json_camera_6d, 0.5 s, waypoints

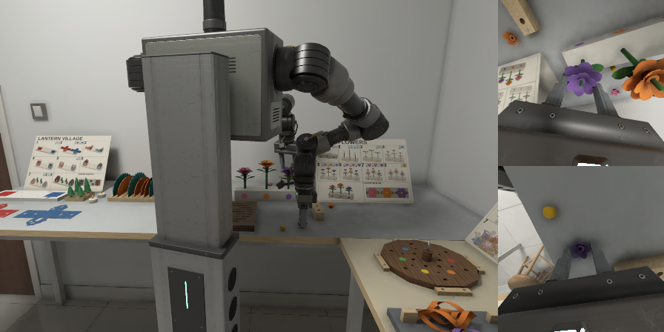R 195 201 1053, 1 97 24, 8 -24 97, 37. L 181 5 1310, 12 91 41, -83 -13 54, 49. Base. Camera 474, -1 -97 -24
{"right": {"position": [0.195, 0.201, 1.053], "rotation": [-0.997, -0.013, 0.083, 0.083, -0.238, 0.968], "gripper": 0.037}, "left": {"position": [0.181, 0.005, 1.310], "rotation": [-0.542, 0.402, -0.738, -0.832, -0.131, 0.540], "gripper": 0.049}, "base": [0.000, 0.000, 0.000]}

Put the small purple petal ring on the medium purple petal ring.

{"right": {"position": [0.195, 0.201, 1.054], "rotation": [-0.996, -0.014, 0.083, 0.084, -0.238, 0.968], "gripper": 0.032}, "left": {"position": [0.180, 0.010, 1.311], "rotation": [-0.541, 0.404, -0.737, -0.832, -0.131, 0.539], "gripper": 0.047}, "base": [0.000, 0.000, 0.000]}
